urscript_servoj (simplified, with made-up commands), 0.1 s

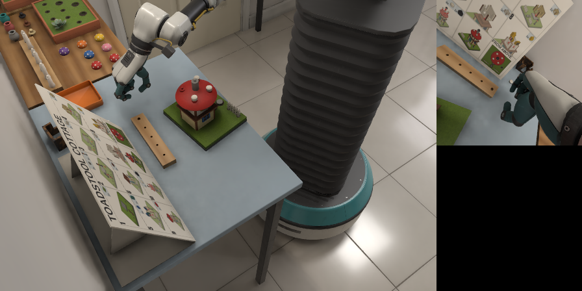R joints 4 39 95 22 -65 30, 459 -481 872, -2 1 -100, 91 -41 -2, 14, tips 17 27 107, 17 68 108, 6 43 74, -10 41 66, -22 39 59. Torso joints 402. Base. Camera 1043 107 1684, -52 -29 -80, -46 89 -2
servoj([0.0626, 0.6796, 1.6606, 0.3829, -1.1423, 0.5251])
rq_move(219)
set_thumb([0.017, 0.027, 0.107])
set_index([0.017, 0.068, 0.108])
set_middle([0.006, 0.043, 0.074])
set_ring([-0.010, 0.041, 0.066])
set_little([-0.022, 0.039, 0.059])
set_torso([0.402])
set_base([0.000, 0.000, 0.0000])

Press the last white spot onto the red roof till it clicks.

servoj([0.2574, 0.6077, 1.3458, 0.4135, -1.0215, 0.2910])
rq_move(218)
set_index([0.017, 0.067, 0.107])
set_ring([-0.010, 0.041, 0.065])
set_little([-0.022, 0.039, 0.060])
